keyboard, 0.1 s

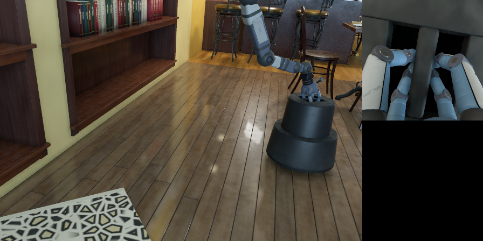R 835 610 1736, 44 88 17, -34 33 -88, 7, tips 0 -21 144, 12 10 142, 1 2 141, -6 -6 142. Base. Camera 1023, 2 41 91, 100 -5 0

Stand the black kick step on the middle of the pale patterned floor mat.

> r1 s1 x7
